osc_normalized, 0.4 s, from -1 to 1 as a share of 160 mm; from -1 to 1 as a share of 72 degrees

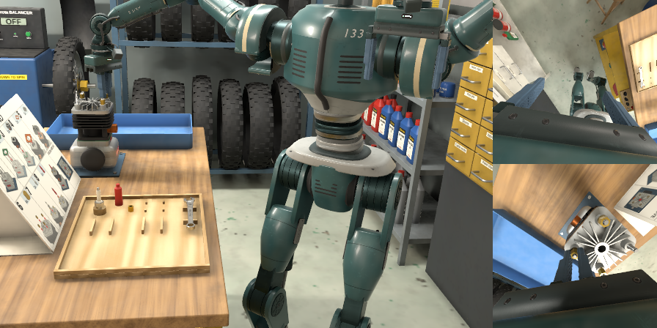R 134 -714 229, 0 0 -100, 100 -2 0, 12. L 345 233 440, 0 0 -100, 0 -100 0, 110. Base. Camera 1278 451 617, -81 -46 -36, -51 86 3

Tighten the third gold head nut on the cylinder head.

[-0.003, -0.001, -0.007, -0.002, 0.003, -0.291, 1.00, 0.000, 0.000, 0.000, 0.000, 0.000, 0.000, -1.00, 0.000, 0.000, 0.000]
